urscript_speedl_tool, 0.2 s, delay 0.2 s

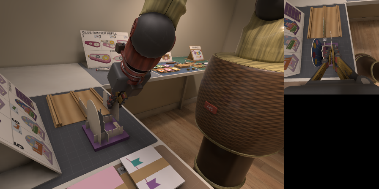R -75 245 445, -35 81 47, 82 2 57, 1. Camera 356, 3 42 91, 100 -8 0

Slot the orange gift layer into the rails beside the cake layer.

speedl(in_tool([-0.004, 0.001, 0.003, 0.00, 0.00, 0.00]), a=5)
rq_move(255)
